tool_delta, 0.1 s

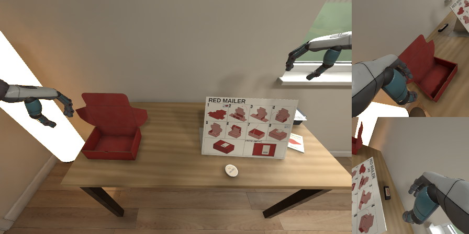R 526 248 552, -3 98 21, -66 -18 73, 62, tips 21 17 153, 30 99 155, 5 100 154. L -457 367 389, 1 100 1, -42 1 -91, 43, tips 21 -26 153, 30 -89 154, 6 -90 154. Base. Head 0 43. Camera 1412, 0 68 73, 100 0 0

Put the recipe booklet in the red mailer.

R476453495500499487519t501489500i500511500m500511500 L500500500500500500501t500499500i500500500 B500500500 E500500
